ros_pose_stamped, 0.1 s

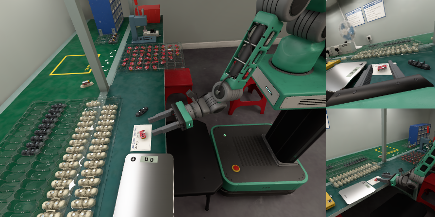R 636 200 42, 95 27 -17, 28 -96 0, 54. Camera 574 621 546, 3 -72 -70, -100 1 -5
pose: {position: {x: 0.6357, y: 0.2004, z: 0.0417}, orientation: {x: -0.758, y: -0.106, z: -0.637, w: 0.090}}
gripper: {position: 0.0543}

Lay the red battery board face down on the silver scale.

pose: {position: {x: 0.6388, y: 0.2006, z: 0.0386}, orientation: {x: -0.758, y: -0.106, z: -0.637, w: 0.090}}
gripper: {position: 0.0503}
